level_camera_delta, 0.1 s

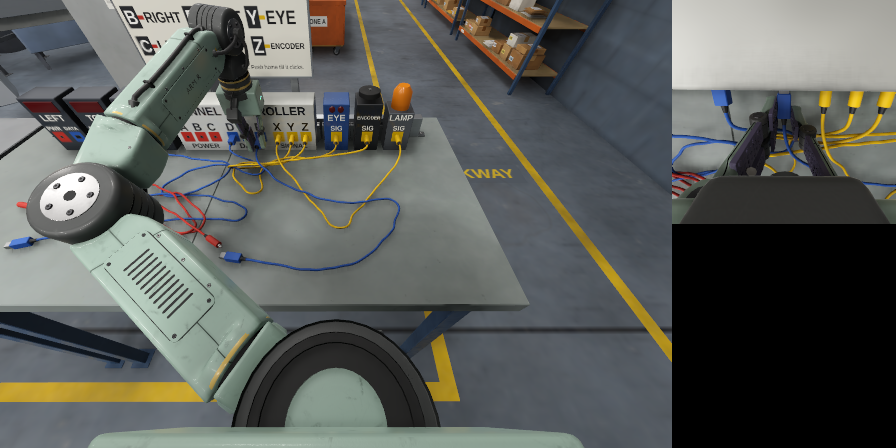R -210 369 570, 0 99 13, 100 0 1, 16. Base. Head 0 52. Camera 428, 0 78 62, 100 0 0

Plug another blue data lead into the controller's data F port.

R500500512500500500484 B500500500
